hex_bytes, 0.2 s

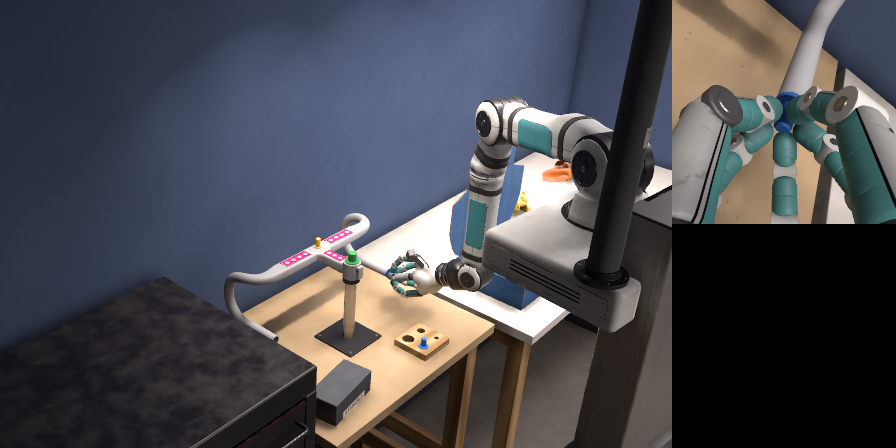R 203 1172 1897, -70 41 58, 71 28 65, 14, tips 0 -16 146, 15 -4 145, 9 12 145, -8 12 146, -15 -5 146. Base. Camera 1251, 2 47 88, 100 -4 0

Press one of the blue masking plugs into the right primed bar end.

7D980C777800800800D118007C87FA82B7F280B81C81C7FA7D78277FC7C87F1809800800800
